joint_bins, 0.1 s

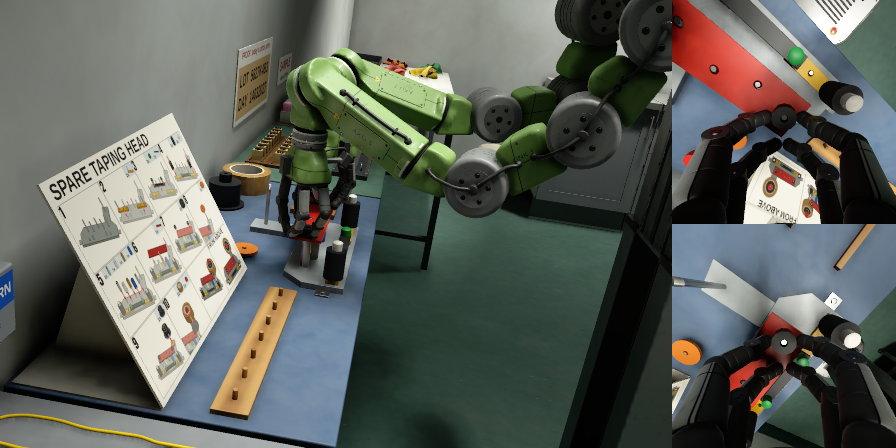R joints -13 -3 67 42 131 133 -73, 531 -96 89, 0 0 -100, -81 -59 0, 25, tips 19 -20 147, 18 21 147, -18 10 147, -18 -9 147. L joints -14 23 15 78 114 155 76, 556 77 88, 0 0 -100, -62 79 0, 26, tips 18 21 146, 18 -21 147, -18 -10 147, -18 6 147. Torso joints 782. Base. Camera 415 1180 525, 7 -93 -35, -98 -12 13

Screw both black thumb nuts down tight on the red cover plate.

128 129 127 128 128 129 131 48 128 128 128 128 128 128 128 127 128 128 128 128 128 128 128 127 129 127 124 53 128 128 128 128 128 128 128 129 128 128 128 129 128 128 128 128
